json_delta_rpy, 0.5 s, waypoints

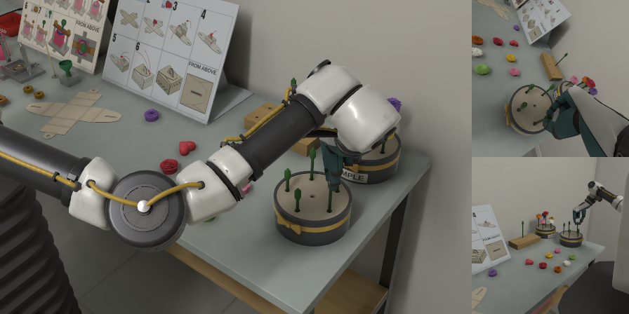R 461 -572 133, 0 0 -100, 77 64 0, 0, tips 15 37 124, 16 60 125, 7 44 65, -10 42 58, -21 41 52. Base. Camera -171 -877 725, 61 50 -61, 60 -80 -5

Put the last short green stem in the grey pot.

{"arm": {"position": {"x": -0.6, "y": -0.8, "z": -13.4}, "thumb": {"thumb_x": 0.4, "thumb_y": 5.8, "thumb_z": -1.3}, "index": {"index_x": 0.6, "index_y": -5.3, "index_z": -1.3}, "middle": {"middle_x": -0.1, "middle_y": -0.1, "middle_z": 0.2}, "ring": {"ring_x": 0.0, "ring_y": 0.1, "ring_z": -0.3}, "little": {"little_x": 0.3, "little_y": 0.1, "little_z": 0.0}}, "base": {"forward": -0.1, "left": 0.0, "turn_left": 0.0}}
